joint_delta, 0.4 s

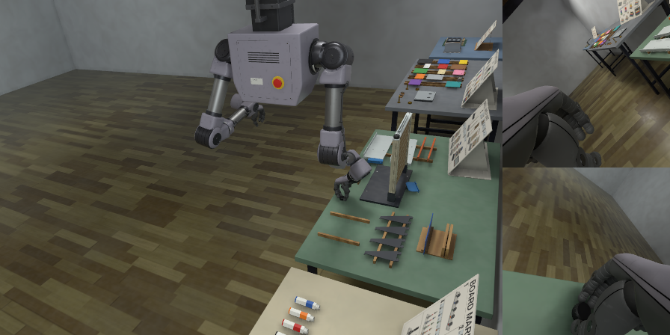R joints -19 1 83 43 -52 -83, 244 -182 4, 0 0 -100, 50 87 0, 23, tips 15 27 125, 22 65 126, 5 65 125, -11 40 66, -27 37 59. L joints -32 10 132 1 -48 1, 350 306 295, 26 10 -96, -96 12 -24, 25, tips 15 -27 124, 22 -67 125, 5 -66 125, -11 -40 66, -27 -38 59. Torso joints 642. Base. Camera -1293 -675 1095, 73 47 -49, 49 -87 -10

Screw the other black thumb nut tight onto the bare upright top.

R500500500500500500482t500507499i500494499m500496499r500500500l500501500 L500500500500500500501t500500500i500499500m500500500r500500500l500500500 B500500500
